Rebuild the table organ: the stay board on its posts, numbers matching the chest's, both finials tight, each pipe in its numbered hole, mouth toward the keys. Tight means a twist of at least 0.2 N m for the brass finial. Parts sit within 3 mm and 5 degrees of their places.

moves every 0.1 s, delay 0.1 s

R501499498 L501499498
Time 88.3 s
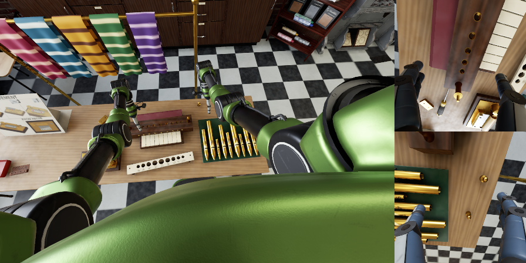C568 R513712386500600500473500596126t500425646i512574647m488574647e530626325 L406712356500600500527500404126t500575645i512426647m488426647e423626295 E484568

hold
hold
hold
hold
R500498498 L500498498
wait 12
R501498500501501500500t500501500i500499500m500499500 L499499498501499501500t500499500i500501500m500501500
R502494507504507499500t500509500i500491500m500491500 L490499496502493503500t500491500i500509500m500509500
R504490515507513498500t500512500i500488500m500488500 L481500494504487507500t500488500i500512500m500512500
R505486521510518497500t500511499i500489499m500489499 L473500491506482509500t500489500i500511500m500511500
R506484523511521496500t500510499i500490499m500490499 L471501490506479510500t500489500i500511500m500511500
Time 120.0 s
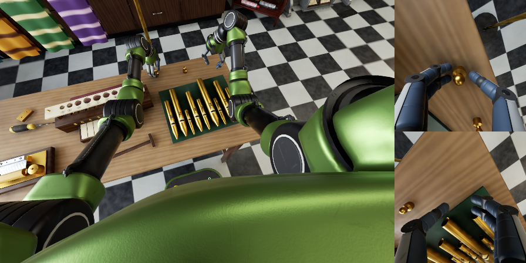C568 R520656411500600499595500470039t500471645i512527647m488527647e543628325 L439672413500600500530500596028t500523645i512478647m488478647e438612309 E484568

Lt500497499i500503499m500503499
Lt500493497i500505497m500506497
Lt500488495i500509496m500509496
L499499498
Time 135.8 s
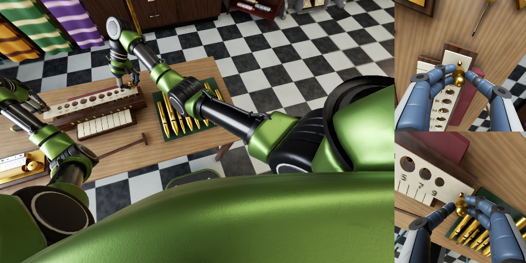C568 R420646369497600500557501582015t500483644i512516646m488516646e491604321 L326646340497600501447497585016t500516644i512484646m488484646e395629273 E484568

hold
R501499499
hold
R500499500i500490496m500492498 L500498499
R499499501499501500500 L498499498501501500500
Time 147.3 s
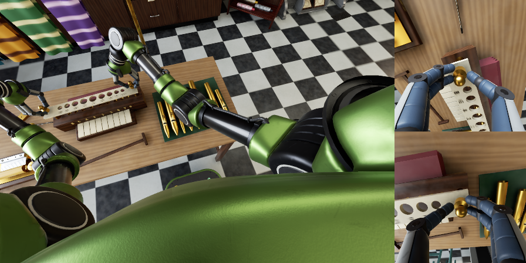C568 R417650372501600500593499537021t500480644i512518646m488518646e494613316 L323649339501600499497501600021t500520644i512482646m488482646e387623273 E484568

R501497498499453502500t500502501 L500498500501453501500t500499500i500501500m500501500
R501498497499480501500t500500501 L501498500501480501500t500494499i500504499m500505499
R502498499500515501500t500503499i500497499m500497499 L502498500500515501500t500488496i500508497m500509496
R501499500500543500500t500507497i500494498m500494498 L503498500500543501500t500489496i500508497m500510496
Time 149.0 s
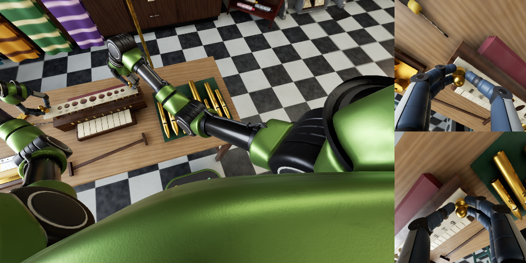C568 R417649372500600500594500467016t500483644i512516646m488517646e496620310 L324649339500600500564500577017t500517644i512485646m488483646e381615276 E484568

R502499498500464500500t500498500i500502500m500502500 L501499499500464500500t500502500i500498500m500498500
R502499498500445500500 L501499499500445500500
R502499499500435500500 L501499500500434500500
R501499499499431501500 L501498500500430501500
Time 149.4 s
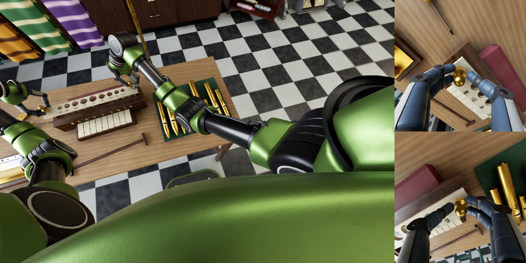C568 R418649372501600500600499499021t500480645i512518646m488518647e495617313 L324649339500600499537501593021t500520645i512483646m488481647e384620274 E484568

R501499499499429501500t500500499 L501498500501429501500t500499499
R501498498499442501500t500499500m500499499 L500498500501442501500t500497501i500502501m500503500
R501497497499465501500t500504499i500496499m500495498 Lt500502501i500499500m500501500
R501498498499498501500t500509498i500493498m500492498 L501499500501498501500t500497500i500503499m500504499
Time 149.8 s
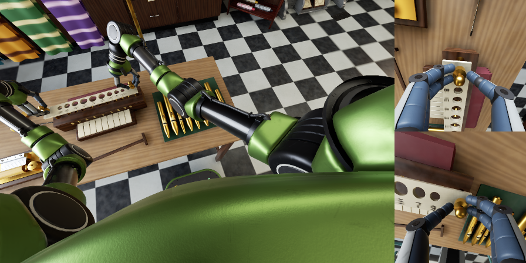C568 R418650372501600501572499569022t500480644i512519646m488519646e490603321 L323649339501600499460501592021t500519644i512482646m488482647e392627272 E484568

R501499499500530500500t500512496i500490497m500490497 L502498500500531501500t500493497i500507497m500508497
R501499500500553500500t500508498i500493498m500492498 L503498499500554500500t500489495i500510496m500510496
R501499500500566500500t500508497i500493498m500492497 L502498499500566500500i500509497
R502499499500570501500t500510497i500493498m500491497 L502498499501570500500t500489496i500510497m500509497
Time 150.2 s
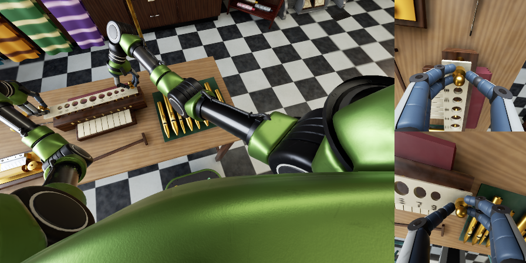C568 R417649372501600500583499556016t500483644i512516646m488516646e492606320 L323650339500600499477501597017t500517644i512484646m488484646e390626272 E484568

R502499499501571501500t500511496i500492497m500490497 L502497500501571500500
R501498499501558502500t500505499i500496499m500495499 L502497500501558499500t500495499i500504499m500504499
Rt500501500i500501500m500501500 L502497500501536499500t500501500i500499500m500499500
R501499499500502501500t500499500i500502500m500502500 L502497499501503499500t500502500i500498500m500499500
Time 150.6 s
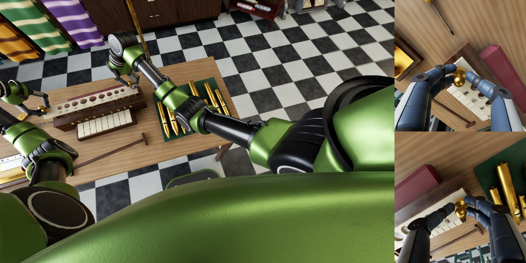C568 R418649372501600500598499481016t500482644i512515646m488516646e495618311 L324650339499600499551501586016t500517644i512485646m488484646e383618275 E484568

R501499499500470500500t500498500m500502500 L501498500501470500500
R502499499500447499500 L501498499500446500500m500500499
R502499498500434500500 L501498500500434500500
R501499498500430501500 L501498500501431500500
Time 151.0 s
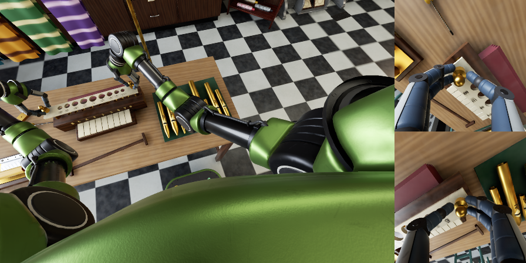C568 R418649372501600500600499498021t500480645i512518646m488518646e495617313 L324649339500600499536501593020t500520644i512483646m488482646e384620274 E484568

R501498498499429501500 L501499500501430500500m500501500
R501498498499442502500m500499500 L500499500501442501500t500498502i500499501m500498501
Rt500505498i500496499m500495498 L501498500
R501498498499498501500t500511496i500492497m500491497 L501499499500498501500t500497501
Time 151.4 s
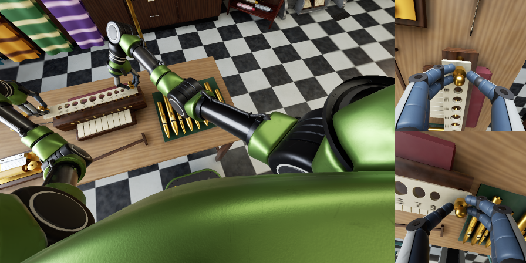C568 R418650372501600501572499569021t500480645i512517646m488518646e490603321 L323649339501600500461501592021t500519645i512482646m488482646e392627272 E484568

R501498499500530500500t500511496i500491497m500490497 L502498499500530501500t500498498i500503499m500503499
R501498500500553500500t500510497 L502499499500554500500t500495497i500506498m500506498
R501498499500566500500 L502498499500566500500t500497498i500505498m500505499
R501498499500570501500t500510497m500491497 L502498499501570500500t500495498i500505498
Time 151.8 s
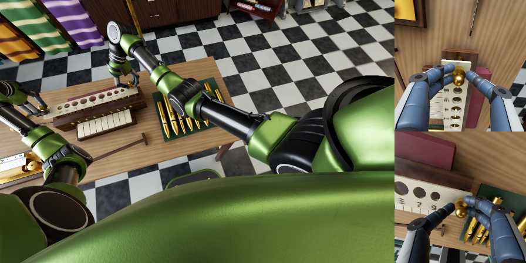C568 R418650371501600500583499556016t500482644i512515645m488516646e492607319 L324650339500600499477501597018t500517645i512482646m488483646e391626272 E484568

R502498500501571501500i500493498 L502498499501571500500t500494498i500505499m500504499
R501498500501558501500t500505498i500496499m500496498 L502497499502559499500t500497499i500502499m500502499
R501498499501535501500t500500499i500500499m500501500 Lt500501500i500499500m500500499
R501498499501503501500t500499500i500502500m500502500 L502498499501503499500t500502500i500498500m500498500
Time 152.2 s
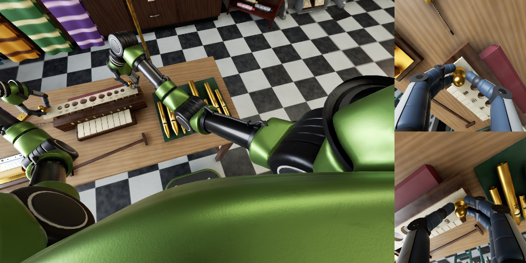C568 R418650372501600499598499481016t500482644i512515645m488516646e495618311 L324650339499600499551501586017t500517644i512483646m488483646e383618275 E484568

R501499498500470500500t500499500 L501498500500470500500t500502500i500498500
R502499499500446500500 L501499499499447500500
R502499499500434500500 L501499500500434500500
R501498499500430501500 L501499500501430500500
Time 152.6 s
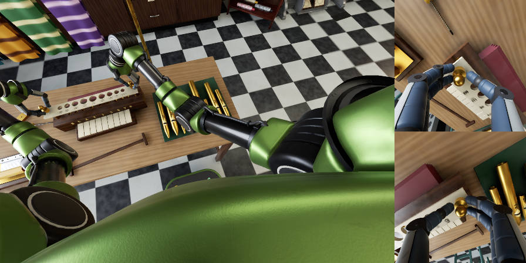C568 R418650372501600500600499498020t500480644i512518646m488518646e495617313 L324649339500600499536501593022t500520644i512481646m488481646e384620274 E484568

R501498498499429501500 L501498500501429501500
R501498498499442501500t500498501i500501501 L500498500501442501500t500497501i500504501m500503501
Rt500502500i500498500m500497500 L501498500
R502498498499498501500t500508498i500494498m500493498 L501499499500498501500t500499500i500501500m500500501
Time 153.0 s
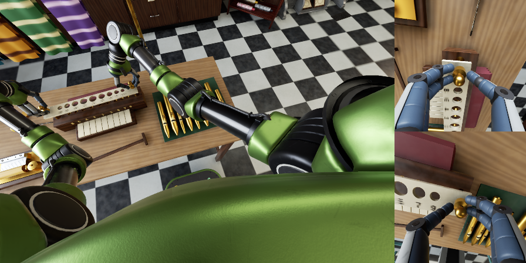C568 R418650372501600501572499569021t500480644i512518646m488518646e490602321 L323649339501600500460501592021t500519645i512481646m488482646e392627272 E484568

R501498499500530501500t500512496i500491497m500490497 L502498499500531501500t500497498i500502498m500503498
R501499499500553500500t500506498i500496498m500494498 L502499499500554500500t500492497i500506497m500507497
R501499499500566500500t500507498i500495499m500494498 L502498499501566500500t500489496i500509497m500509497
R501498499500570501500 L502498499501570500500t500489496i500509497
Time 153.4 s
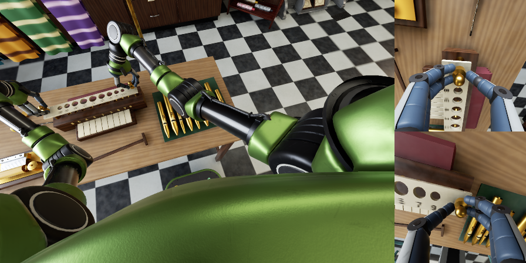C568 R418650372501600500588499548016t500482644i512515645m488516646e493610318 L324650339500600499486501599017t500518645i512483646m488484646e389625272 E484568

R501498500501571501500t500508498i500494499m500493498 L502497499501571500500t500488495i500510497m500508497
R501498500501559502500t500510497i500493498m500492498 L502497500501560499500
R501498500501537502500t500511496i500492497m500491497 L502497500501538499500
Rt500509497i500494498m500493498 L502497500501518499500
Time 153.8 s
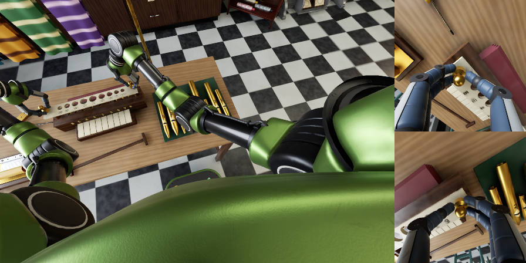C568 R418649372501600500598499481016t500482644i512515646m488515646e495618311 L324650339499600499552501586016t500517644i512484646m488484646e383618275 E484568

Rt500506498i500495498m500494498
hold
hold
R501499499500499500500t500505498i500496498m500495498 L501497500500499500500t500492497i500508498m500507498
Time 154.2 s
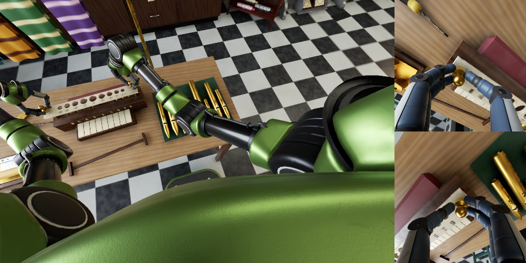C568 R418649372500600500594500467016t500482644i512515646m488516646e496620310 L324650339500600500564500577016t500517644i512484646m488484646e381615276 E484568

R501499499500494500500t500502500i500499500m500498500 L501498500500494500500t500497499i500503499m500502499
R501499498500475500500t500499500i500501500m500501500 L501498500500475500500t500501500i500499500m500499500
R501499498500454500500t500498500i500502500m500502500 L501498500500454500500t500502500i500498500m500498500
R501499498500438500500t500498500m500502500 L501499499500438500500t500502500
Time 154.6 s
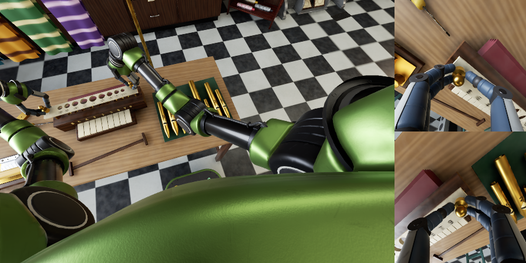C568 R418649372500600500599500489020t500480645i512518646m488517646e495618312 L324649339500600499545501589020t500518644i512482646m488481646e383618275 E484568

R501499499500432500500 L501499499500431500500
R501498499499430501500 L501499499501430501500
R501498498499433501500t500502501i500498501m500497500 L500498500501433501500t500498501i500503500m500503500
R501498498499453501500t500503501 L501498500501453501500
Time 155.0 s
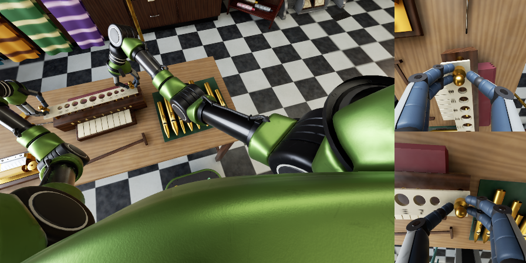C568 R418650372501600501584499555021t500479645i512518646m488518647e492609318 L323650339501600499477501597021t500520644i512481646m488481646e389625272 E484568

R501498497499479501500t500499500i500501500m500499500 L501498500501480501500t500500501i500500501m500499500
R501498499499515501500t500503498i500497498m500497498 L502499499500515501500t500498499i500504499m500503499
R501499499500543500500t500508496i500493497m500493497 L502499499500543501500t500492497i500508497m500507498
R501499500500561500500t500512495i500490496m500489496 L502499499500561500500t500488495i500511496m500510497
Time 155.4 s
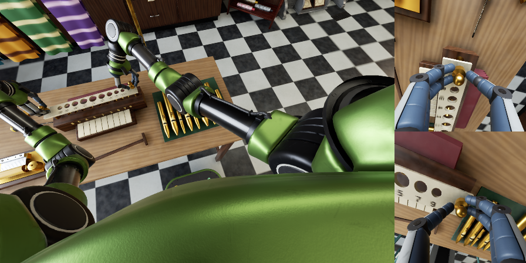C568 R417649371500600500573500569018t500481645i512517646m488517646e490601322 L324650339500600500461500592019t500518645i512482647m488483646e393628272 E484568

R501499499500569500500i500492498 L502498500500569500500
R501498499500571501500t500509497i500493498m500492497 L502498500501571500500t500488495i500511496m500509497
R501498499501567501500t500508498i500495499m500493498 L502497499501568499500t500491497i500508497m500507498
R501498499501547502500t500502499i500498499m500498499 L502497499502548499500t500497499i500503499m500502499
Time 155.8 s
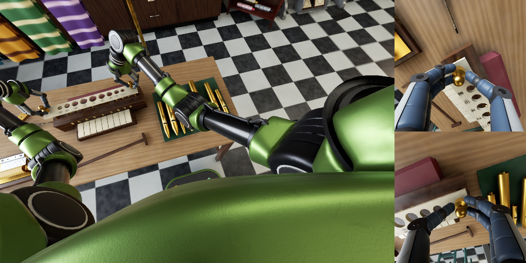C568 R418650372501600499600499499016t500482644i512515646m488516646e494615314 L324650339499600499535502593015t500516644i512484646m488485646e386622273 E484568

R501498499501520501500t500499500i500501500m500501500 L501497500501521499500t500501500i500499500m500499500
R501499499501485501500t500498500i500501500m500502500 L501497500501486500500t500503500i500498500m500498500
R501499498501457500500 L500498500500457500500t500503500i500498500m500498500
R501499499500439500500 L501499500500439500500
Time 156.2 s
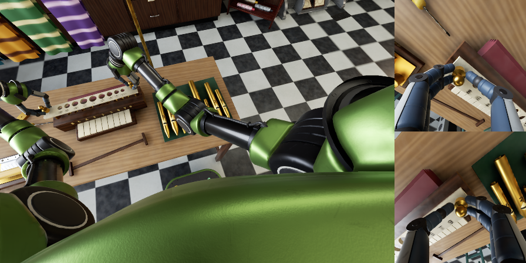C568 R417649372500600500598500481020t500480644i512517646m488518646e495619311 L324649339500600500552500586020t500519644i512482647m488482646e382617275 E484568

R501499499500432500500 L501499500500432500500
R501498499499429501500i500500499 L501499499501430500500t500499500
R502498498499433501500t500501501i500498500m500498500 L501498499501433501500t500498501i500504500m500503500
R501497497499453501500t500498501i500501500m500501500 L501498499501453501500
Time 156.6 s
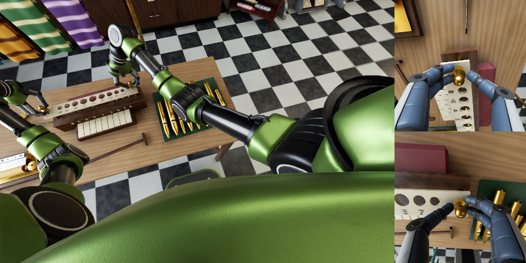C568 R418650372501600501578499563020t500480645i512517646m488518646e491605320 L323650339501600499468501595021t500519645i512481647m488482646e391627272 E484568

R501498497499480501500t500503499i500497499m500497499 L501498500501480501500t500500501i500501500m500500501
R501498499499515501500t500508497i500493498m500493498 L502498500500515501500t500497499i500503499m500503499
R501499500500543500500t500512496i500490497m500490497 L502499500500543500500t500492496i500507497m500507497
R501499499500561500500 L502499500500561500500t500490496i500509497m500509497
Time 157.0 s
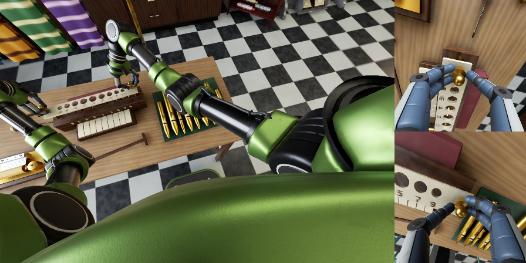C568 R417650371500600500573500569017t500482644i512516646m488517646e490601322 L324650339500600500461500592019t500518645i512482647m488483646e393628272 E484568

R501499499500568500500t500511496m500490497 L502498499501568500500t500492497m500506498
R501498499500571501500i500492498 L502497499501571500500i500509497m500506498
R501498499501567501500t500508497i500494498m500493498 L502497499501568500500t500494498i500507498m500505499
R501498499501547502500t500503499i500498499m500498499 L502497500501548499500t500498499i500502499m500502499
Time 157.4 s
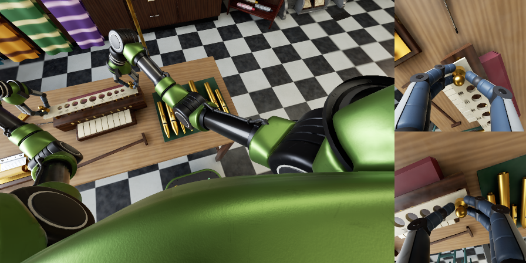C568 R418650372501600499600499499016t500482644i512515646m488516646e494615314 L324650339500600499535501593016t500517644i512484646m488484646e386622273 E484568

R501499499501520501500t500499500i500501500m500501500 L502497500501521499500t500501500i500499500m500499500
R501499499501485501500t500498500i500501500m500502500 L501498500501485499500t500502500i500498500m500498500
R501499498501457500500 L500498500500457500500t500502500
R501499498500439500500 L500499499500439500500i500499500
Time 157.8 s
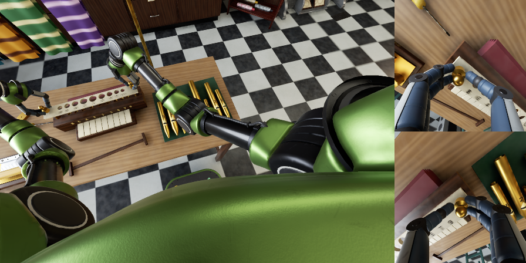C568 R418650372500600500599500489020t500480644i512517646m488518646e495618312 L324650339500600499545500590021t500519644i512481647m488481646e383619274 E484568

R501499499500432500500 L501499499500432500500
R501498499499429501500i500499499 L501499500501430500500
R502498498499433501500t500501501i500501500m500497500 L501498500501433501500t500499501i500503500m500503500
R501497498499453502500 L501498500501453501500t500498501
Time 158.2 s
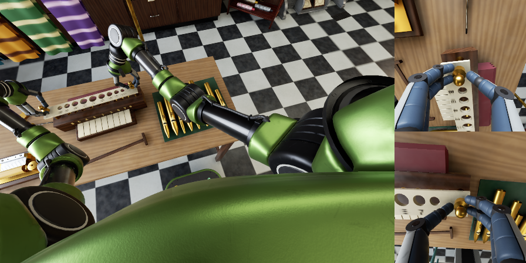C568 R418650372501600501583499555020t500480644i512517646m488518646e492609318 L323650339501600499477501597022t500520644i512481647m488482646e389625272 E484568

R501497498499480501500i500499500m500499500 L501498500501480501500i500503500
R501498499500515501500t500505498i500494499m500496498 L502498499500515501500i500503499
R501499499500543500500t500506497i500493498m500494497 L502499500500543501500t500494498i500506498m500506498
R501499499500561500500t500504498i500495499m500495498 L502499500500561500500t500489495i500510496m500510496
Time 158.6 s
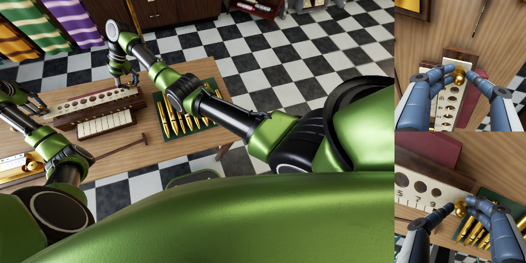C568 R417650372500600500578499563017t500482644i512515646m488517646e491605320 L324650339500600499468501595018t500518645i512482647m488484646e391627272 E484568

R501499499500569501500t500505498m500495498 L502498500500569500500t500489495i500511496
R501499499500571501500t500506498i500496498 L502498499501571500500t500488496i500512496m500509497
R501499499501567501500t500508497i500494498m500494498 L502497499501568500500t500489496m500509497
R501498500501548501500t500509497m500493498 L502497500502549499500i500512496
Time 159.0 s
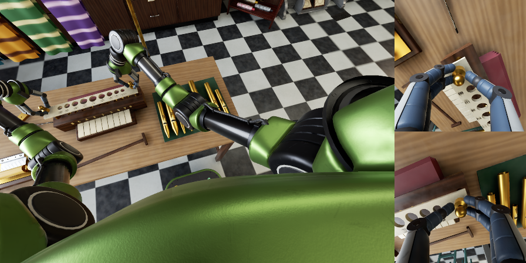C568 R418650372501600499600499499017t500482644i512515646m488516645e495615314 L324650339499600499535502594016t500517644i512483646m488485646e386622274 E484568

R500498499501527501500i500493498 L501497500501528499500
Rt500510497i500491497m500492498 L501497500501511499500
R501498499
hold
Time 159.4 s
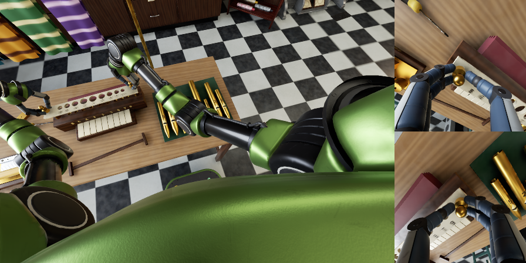C568 R418650372500600500594500466016t500483644i512515646m488516646e495620310 L324650339500600500564500577016t500517644i512483646m488485646e381615276 E484568

hold
Rt500508498i500492498m500493498 L501499499
hold
Rt500508497i500492497
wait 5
R501499499500498500500t500505498i500495498m500495498 L501498500500499500500t500492497i500509497m500507498
R501499499500494500500t500502500i500498500m500499500 L501497501500494500500t500498499i500503499m500502499
R501499499500475500500t500499500i500501500m500501500 L501498501500475500500t500501500i500499500m500499500
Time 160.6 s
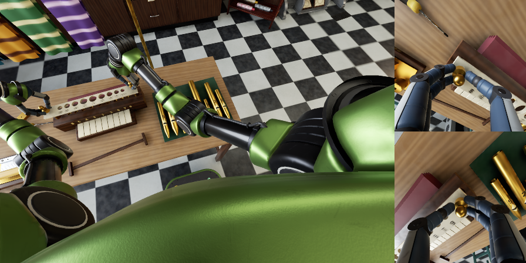C568 R417650372500600500595500468016t500482644i512515646m488516646e495619310 L324650339500600500564500577016t500517644i512483646m488485646e381615276 E484568

R501499499500454500500t500498500i500502500m500502500 L501498501500454500500t500502500i500498500m500498500
R501500499500438501500m500502500 L501498500500438500500t500502500i500497500m500498500
R502499499499432501500t500499500 L501499500500431500500i500498500
R501499499499430501500 L501499500500430501500t500501500
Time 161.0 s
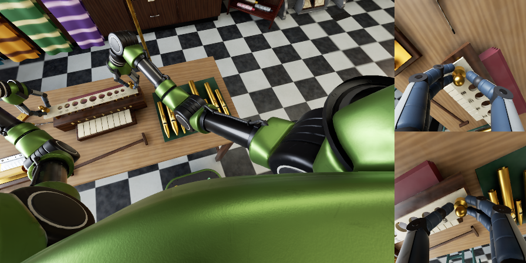C568 R418650372501600500600499508020t500480644i512518646m488518646e495616314 L324650339501600499527501596021t500519645i512481647m488482646e385621274 E484568

R502498499499433501500t500502501i500498500m500498500 L500498499501433501500t500498501i500504500m500503500
R501498498499453502500t500498501i500500501m500501500 L501498499501453501500t500499500i500502499m500502499
R501497497499479501500t500504499i500497499m500497499 L501498499501480501500t500495498i500505498m500505498
R501498498500515501500t500509496i500493497m500493497 L502498500500515501500t500490496i500508497m500508497
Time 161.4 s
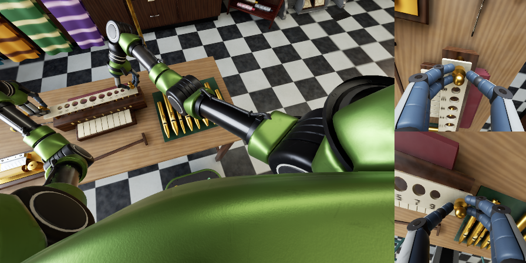C568 R418650371500600500566500575021t500479645i512517647m488518646e489600322 L323650339501600500452500588020t500519645i512482646m488483646e393628272 E484568

R501498499500543500500t500512495i500490496m500490497 L502498500500543501500t500489496i500510497m500509497
R502499499500562500500 L502498500500561500500
R502498499500569500500t500510497m500490497 L502498499501569500500i500510497m500509498
R501498499500571501500 L502498499501571500500t500490496
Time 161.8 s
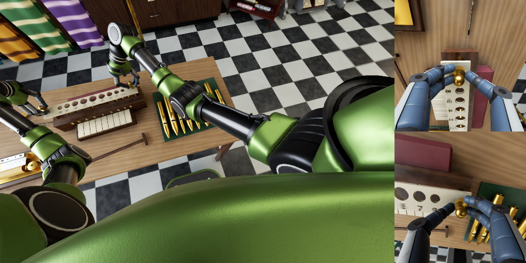C568 R418650372501600500592499538016t500482644i512515645m488516646e494612316 L324650339500600499496501600016t500517644i512483646m488484645e388624273 E484568

R501498500501567501500t500508498i500494499m500493498 L502497499501568499500t500492498i500507498m500507498
R501498499501547502500t500503499i500498499m500498499 L502497500501548499500t500497499i500502499m500502499
R501498499501520501500t500500499i500501500m500501500 L502497500501521499500t500501500i500499500m500499500
R501499499501485501500t500498500i500502500m500502500 L501498500501485500500t500502500i500498500m500498500
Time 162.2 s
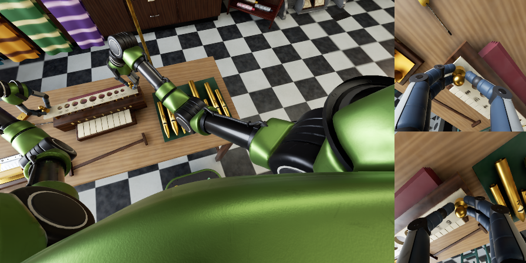C568 R418650372500600499597499476016t500482644i512515646m488516646e495619311 L324650339500600499557501582017t500517644i512483646m488484646e382617275 E484568

R501499498500457500500 L501498500500457500500
R501499499500439500500 L501499500500439500500m500500499
R501499499500432500500 L501499500500432500500
R501498499500430501500t500501499 L501499500501430500500
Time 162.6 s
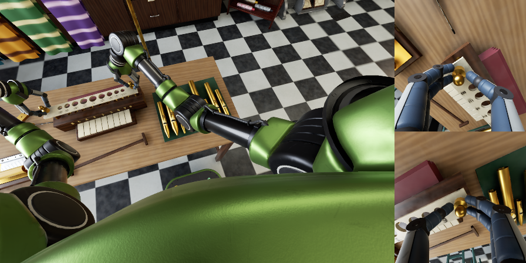C568 R418650372501600500600499508021t500480644i512517646m488518646e495616314 L324650339500600499527501596021t500519644i512481646m488482646e385621274 E484568

R501498498499433501500t500502501i500498500m500498500 L500499499501433501500t500498501i500503500m500503501
R501497498499453502500t500500501i500499500m500499500 L501498499501453501500t500499500i500502499m500501500
R502497498499479501500t500505499i500495499m500495499 L501498499501480501500t500494498i500505498m500504499
R502498499500515501500t500510496i500491497m500491497 L502498500500515501500t500489496i500509497m500508497
